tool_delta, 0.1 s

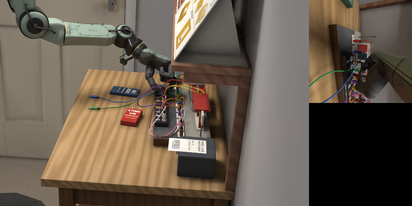R 81 788 1733, 24 64 -73, 95 0 31, 0, tips 22 42 129, 25 65 132, 8 54 77, -13 52 68. Camera 866, 2 44 90, 100 -5 0

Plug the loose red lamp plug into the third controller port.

R503499502500500500500t504522488i505479485m500500499r500499500
